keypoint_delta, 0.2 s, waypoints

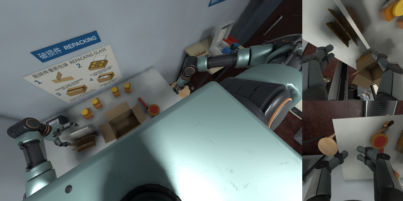R 202 619 383, 0 100 0, -84 0 -54, 21, tips 0 -20 146, 12 18 146, -12 18 146. L -510 678 85, 16 99 1, 26 -5 96, 95, tips 0 58 146, 12 -54 146, -12 -54 146. Base. Camera 902, 0 90 44, 100 0 0

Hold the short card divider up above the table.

R500501500504500504497500499t500500500i500501500m500501500 L484521459482502490542494514t500493500i500512500m500512500 B500501500
